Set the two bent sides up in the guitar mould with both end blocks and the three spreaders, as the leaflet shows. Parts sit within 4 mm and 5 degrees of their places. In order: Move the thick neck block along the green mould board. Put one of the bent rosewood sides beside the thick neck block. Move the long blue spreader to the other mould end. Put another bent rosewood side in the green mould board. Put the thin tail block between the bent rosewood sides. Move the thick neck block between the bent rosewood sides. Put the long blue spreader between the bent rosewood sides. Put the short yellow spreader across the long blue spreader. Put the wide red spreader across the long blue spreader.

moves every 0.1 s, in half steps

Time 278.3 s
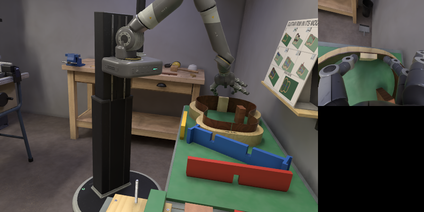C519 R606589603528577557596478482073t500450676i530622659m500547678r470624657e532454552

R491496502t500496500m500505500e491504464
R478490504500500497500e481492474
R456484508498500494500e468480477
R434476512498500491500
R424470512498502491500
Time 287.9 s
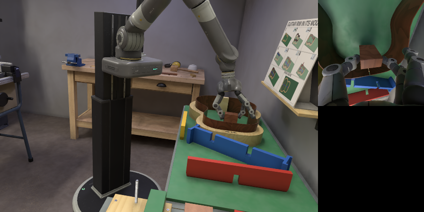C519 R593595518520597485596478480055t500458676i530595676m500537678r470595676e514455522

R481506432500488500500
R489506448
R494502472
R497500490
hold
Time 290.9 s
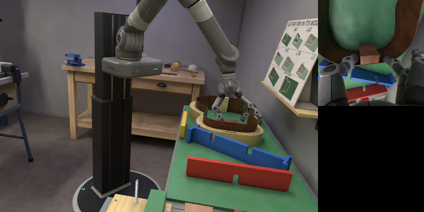C519 R591593507520597485596478484073t500451676i530616664m500547678r470616664e508455516

R501448504i500508493r500508493
R500452503
R500462503r500502498
R501480502i500501499
R501494502
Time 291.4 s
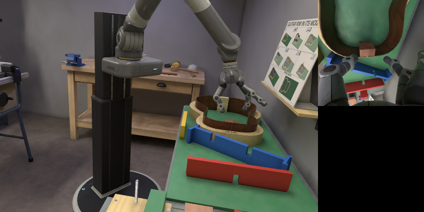C519 R591582508520597485596478485073t500451676i530624657m500547678r470624657e503450519

hold
hold
hold
Rt500494503i500496504m500506502r500496504
Rt500481505i500485512m500515503r500485512
Rt500465502i500474517m500532502r500474517
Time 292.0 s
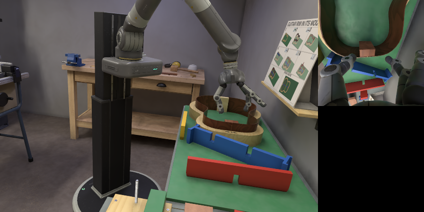C519 R591582509519597485596478485092t500441679i530617664m500556680r470617664e503450519

Rt500466499i500473516m500533499r500472517
Rt500472496i500479511m500524498r500479511
Rt500485496m500515497
Rt500492497m500508498
Rm500505499
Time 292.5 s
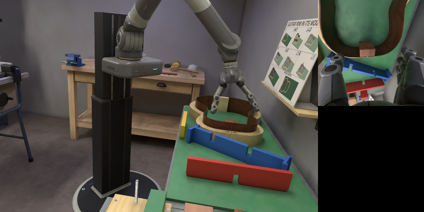C519 R591582509519597485596478484152t500409676i530591678m500589678r470592678e503450519

R499500498500502500500t500502499i500495500m500496499r500495500
R499500496502506499500t500511500i500487500m500488500r500487500
R500498493502512496500t500512500e496502495
R498498487504520495500t500511500i500489500m500489500r500489500
R496500485505528494500t500508500i500489500m500489500r500489500
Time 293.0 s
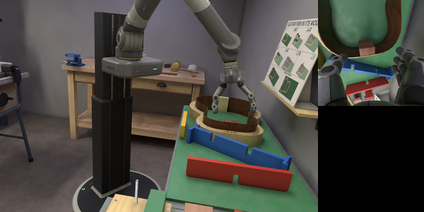C519 R590582506520597485593476472131t500421676i530576678m500575678r470577678e502450519

R496500485506532491500t500507500i500488500m500489500r500489500
R497498482506534491500t500506500i500489500m500489500r500489500
R496496481506534491500t500506500i500489500m500489500r500489500
R496498481506534491500t500507499i500488500m500489500r500489500
R496500481506534491500t500508499i500488500m500488500r500489500
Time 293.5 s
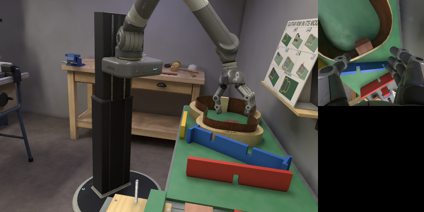C519 R590581501523596483576471442105t500430676i530559678m500559678r470560678e501448520

R496500481506534491500t500509499i500488500m500488500r500489500
R496498481507534490500t500510500i500488500m500488500r500488500
R494498482508534491500t500510500i500488500m500488500r500488500e494498499
R496498481507534492500t500511500i500488500m500488500r500488500e497498500
R497498482506534491500t500511500i500488500m500488500r500488500e501496504
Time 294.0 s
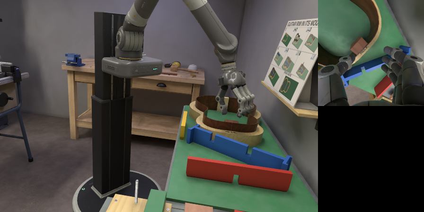C519 R589581496525595481550471419074t500443676i530541678m500541678r470543678e501447521

R497498482506534491500t500510500i500488500m500488500r500488500
R496500481506534491500t500512500i500494500m500495500r500488500
R496500481506534491500t500512500i500495500m500494500r500494500
R497498482506534491500t500512500i500496500m500496500r500495500
R497498482506534491500t500512500r500498500
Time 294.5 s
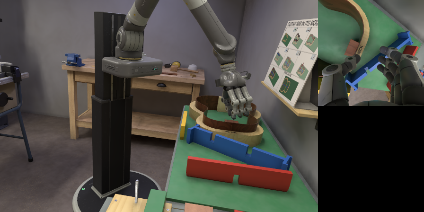C519 R588581491527594478518473406048t500459676i530531678m500531678r470531678e501446523

R496498481506534491500t500501500i500499500m500499500
R496498481506534491500t500507499i500495499m500495499r500496499
R497498482506534491500t500504500i500499500m500499500r500500499
R497498482506536491500t500505500r500501500
R496498481507536492500t500501500m500501500r500501500
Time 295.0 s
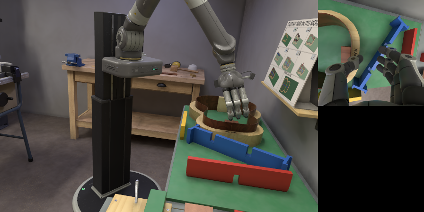C519 R587580486527593475483479404039t500466676i530529678m500528678r470529678e503445526

R497498480508534491500t500507498i500497499m500497499r500496499
R498498481506534491500t500502500i500501500m500501500r500500501e501502502
R497498482506534491500r500501500e505500506
R497500482506534491500e509500508
R496500478506534491500r500501500
